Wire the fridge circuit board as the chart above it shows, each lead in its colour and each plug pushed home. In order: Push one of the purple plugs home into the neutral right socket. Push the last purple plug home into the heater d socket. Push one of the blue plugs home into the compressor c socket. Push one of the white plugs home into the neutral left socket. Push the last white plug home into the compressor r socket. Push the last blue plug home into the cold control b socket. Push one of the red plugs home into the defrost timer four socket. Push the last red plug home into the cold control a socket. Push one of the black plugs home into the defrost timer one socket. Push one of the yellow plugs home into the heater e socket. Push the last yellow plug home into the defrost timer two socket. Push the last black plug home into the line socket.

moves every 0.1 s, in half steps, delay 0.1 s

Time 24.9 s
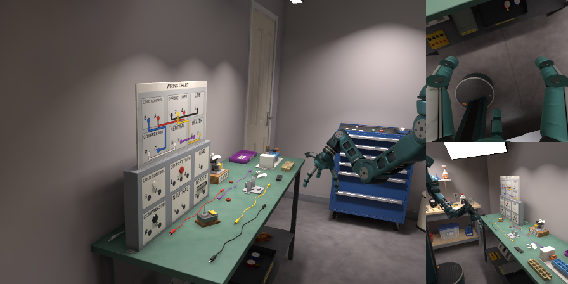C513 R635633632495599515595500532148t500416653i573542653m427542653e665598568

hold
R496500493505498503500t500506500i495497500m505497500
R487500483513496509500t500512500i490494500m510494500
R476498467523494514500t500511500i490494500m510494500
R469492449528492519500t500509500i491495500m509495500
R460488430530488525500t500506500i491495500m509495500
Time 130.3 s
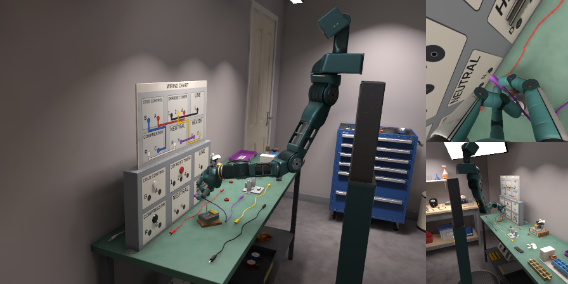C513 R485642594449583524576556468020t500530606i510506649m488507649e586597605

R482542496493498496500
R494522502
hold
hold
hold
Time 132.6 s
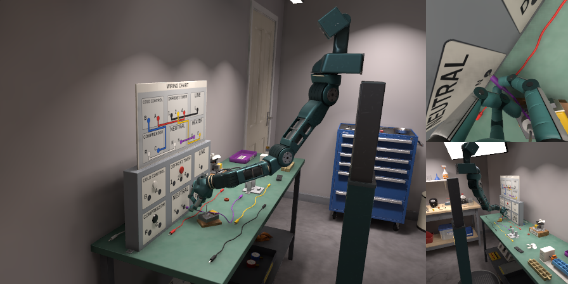C513 R479651595451584521578554468020t500530606i510506649m488507649e578592604

hold
hold
hold
hold
Rt500500501i483490490m516490492
Ri480488485m520488487
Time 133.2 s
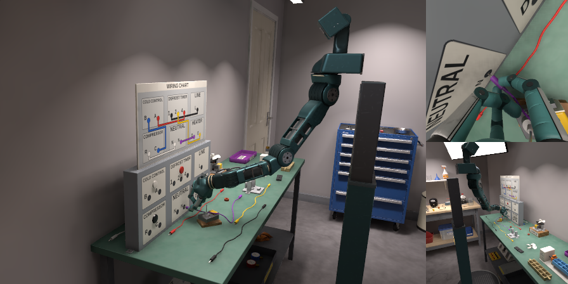C513 R479651595451584521578554468020t500530606i510506649m488507650e578592604

Rm520488486
Ri481489485
hold
hold
hold
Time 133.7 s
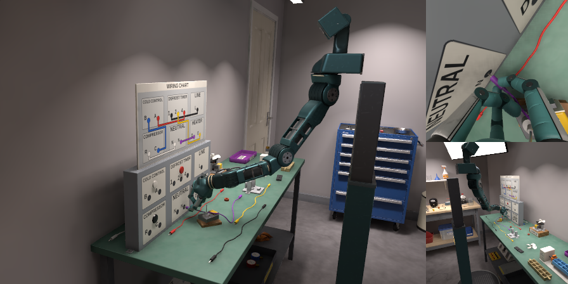C513 R479651595451584521578553468020t500530607i510506649m489507650e578592604

hold
hold
R495500503
R491498505
R489498505
R489498505
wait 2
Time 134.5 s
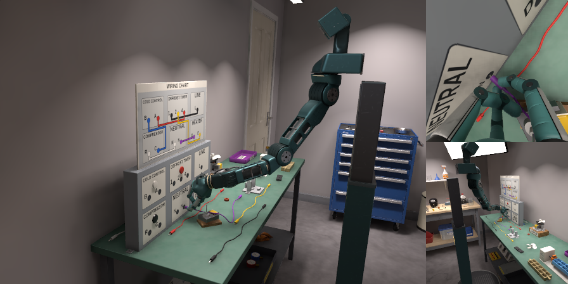C513 R478651595451585521578553468020t500530607i510506648m489507650e577591604

R497498503501500502500i498499496m503499497
Ri511506498m489506498
Rt500500499
R498500501i511506497m489506497
Ri508505502m495503502
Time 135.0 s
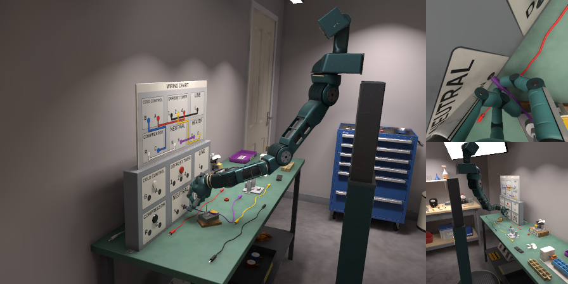C513 R477651596450584521578554468029t500530607i516509646m482510648e577591604

Ri502501505m500500504
Rt500500501i496498504m504498504
Ri496498504m504498503
hold
Ri499500502
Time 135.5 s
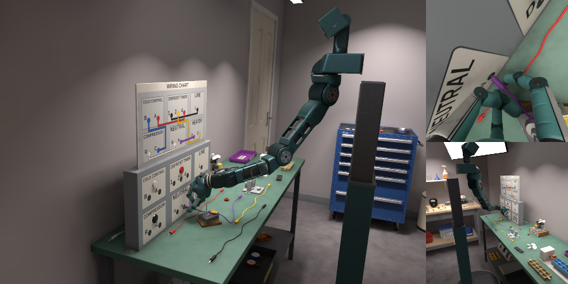C513 R477651596450584521578554468034t500530607i519511651m480511652e577591604

hold
hold
R509502495
R516502491
R518502491
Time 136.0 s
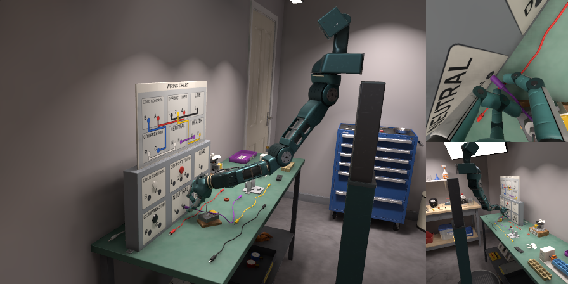C513 R479651595450584521578554468033t500530607i519511652m481511652e578592604

R514502492
hold
hold
R500500500
hold
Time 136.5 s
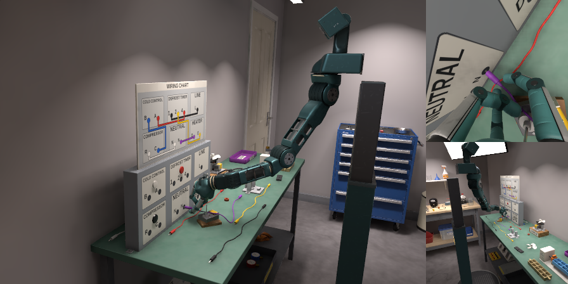C513 R481651594450584521578554468033t500530607i519511652m481511652e580593604

Ri491495501m509495501
Ri478487487m521488488
Ri478487487m522487487
Ri479488485m520489486
Ri480488484m520488484
hold
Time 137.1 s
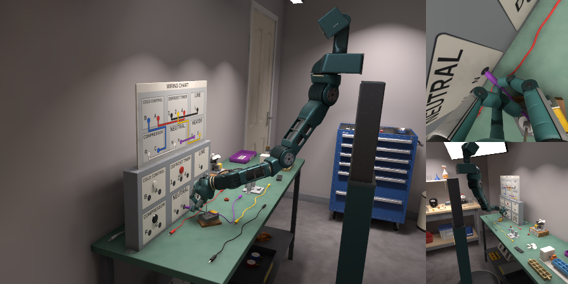C513 R481652594450584521578554468017t500530607i509505649m491505649e580593604

Ri480488484
Rt500500499
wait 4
R498500501
R496504501
R493504504
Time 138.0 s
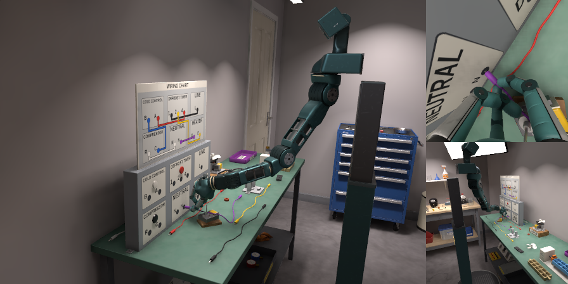C513 R481652594450584521578554468016t500530606i508505648m491505648e580593604

R488502507
R484500510
R480500511
R479500514500502500500
R479498514500504500500
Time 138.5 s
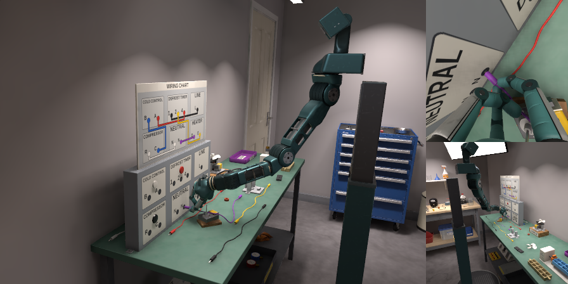C513 R480652594450584521578554468016t500530606i509505648m492505648e577591603

R483500513
hold
hold
hold
R495496505
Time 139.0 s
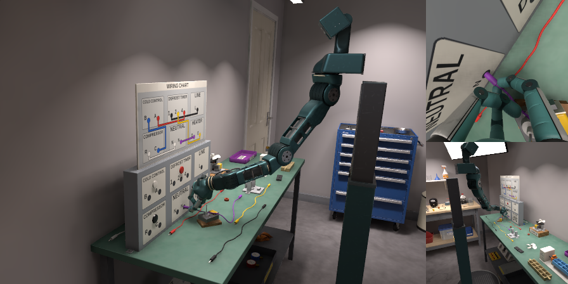C513 R479652595451585521578553467017t500530606i508505648m491505648e576590603

R502496499
R502500499
hold
hold
R501498502i511507499m489506498
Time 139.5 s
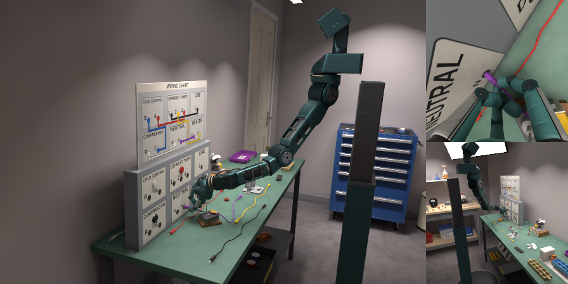C513 R479652595451584522577554467016t500530606i508505648m491505648e578591603

R500498500i511506498
Rt500500501i511506498m489506498
R502500501i511506502m490506502
Ri503502505m498501505
Ri498499504m503498504
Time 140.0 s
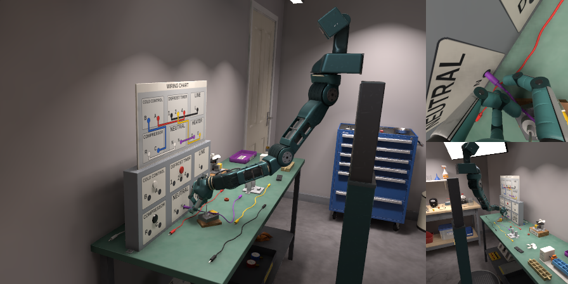C513 R479652595451584522577554467033t500530607i519511646m481511646e578591603

Ri495497504m505497504
Rm503498503
Ri498499502
hold
hold
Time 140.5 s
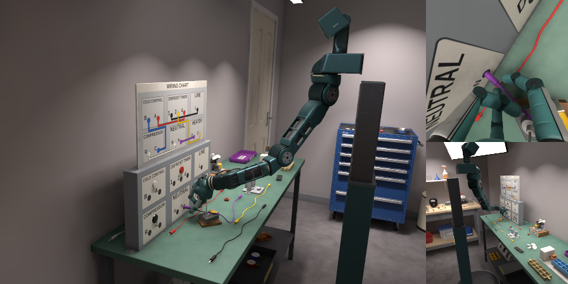C513 R480652595451584522577554467030t500530607i517510652m482510653e578591603

R505482497
R512462497
R528444503501506502500
R543438515499512502500
R562456539499524502500
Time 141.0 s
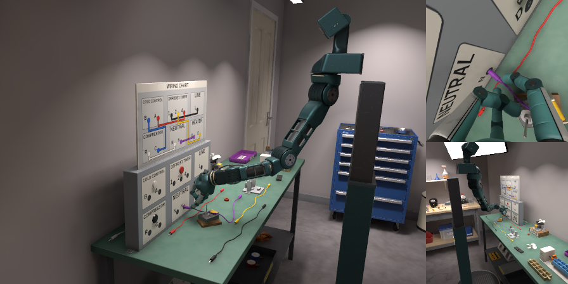C513 R482645595451584523577554465030t500530607i517510652m483510653e583595605

R575484565498536501500
R581502578496544501500
R580510582497546503500
R580512582501548502500
R580512582502550501500
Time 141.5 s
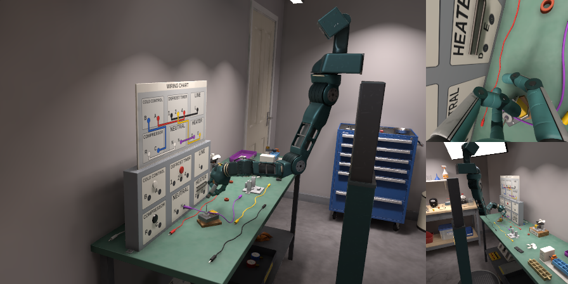C513 R502640611458584534561554442030t500530607i517510652m483510653e596603611

R578512583502552501500
R578512583504552501500
R580512582506556500500
R579514580508558500500
R573520574510556497500
